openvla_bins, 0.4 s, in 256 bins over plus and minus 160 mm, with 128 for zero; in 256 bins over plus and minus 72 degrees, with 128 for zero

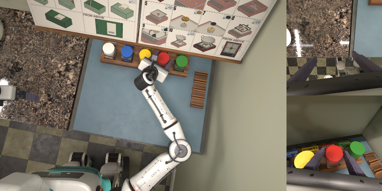R 100 -185 1068, 38 -50 78, 85 53 -8, 69. L -506 12 884, -1 15 99, 100 2 0, 128. Base. Camera 1158, 1 -15 -99

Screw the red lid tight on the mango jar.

127 128 129 128 120 76 138 128 128 128 128 128 128 255 128 128 128
